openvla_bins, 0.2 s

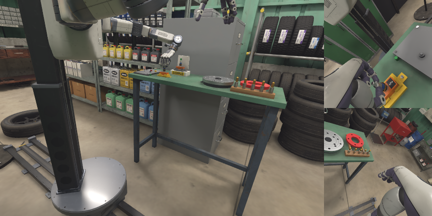R 185 -324 596, -5 93 38, 97 -3 22, 96, tips 15 -12 123, 21 106 124, 4 106 125, -13 107 122, -28 104 102. L 19 -301 1241, -5 93 36, 74 -21 64, 3, tips 18 -33 106, 18 -58 108, 7 -45 63, -10 -43 56, -22 -41 51. Base. Camera 1129, 5 -93 -38

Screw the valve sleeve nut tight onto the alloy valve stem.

128 128 128 128 128 128 255 128 128 128 128 128 128 128 128 128 128 128 128 128 128 128 128 128 128 127 169 145 0 128 128 128 128 128 128 128 128 128 128 128 128 128 128 128 128 128 128
